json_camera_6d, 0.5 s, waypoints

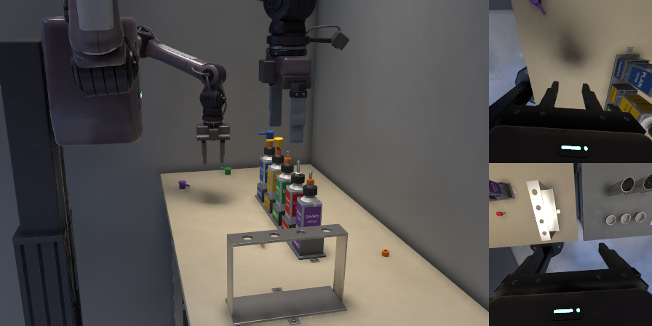R 70 -62 827, -1 95 30, 22 29 -93, 110. L -106 -12 1637, -1 96 29, 99 -3 13, 46. Base. Camera 634, 1 -96 -29
{"right": {"position": [0.070, -0.062, 0.827], "rotation": [0.976, -0.057, 0.209, 0.216, 0.291, -0.932], "gripper": 0.110}, "left": {"position": [-0.106, -0.012, 1.637], "rotation": [-0.131, -0.286, 0.949, 0.991, -0.033, 0.127], "gripper": 0.046}, "base": [0.000, 0.000, 0.000]}

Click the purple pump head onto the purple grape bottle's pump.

{"right": {"position": [0.070, -0.062, 0.828], "rotation": [0.976, -0.056, 0.209, 0.216, 0.291, -0.932], "gripper": 0.110}, "left": {"position": [-0.210, 0.013, 1.778], "rotation": [-0.644, -0.222, 0.732, 0.765, -0.180, 0.619], "gripper": 0.046}, "base": [0.000, 0.000, 0.000]}
